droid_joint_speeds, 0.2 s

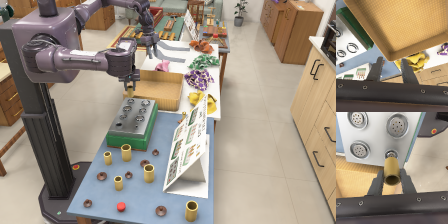R joints 90 8 -99 102 -67 -2 87, 362 109 199, -3 25 -97, -99 -12 0, 32. L joints 123 70 -117 111 -74 11 90, 483 308 306, 20 -17 -96, 65 76 0, 36. Torso joints 801. Base. Camera 537 -1143 937, 2 81 -58, 100 -1 3

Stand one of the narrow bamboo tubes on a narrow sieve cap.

[-0.07, -0.04, -0.06, -0.05, 0.06, -0.08, -0.02, 0.78, 0.00, 0.01, 0.00, 0.00, 0.00, 0.00, 0.00, 0.67, 0.000, 0.000, 0.000, 0.00]
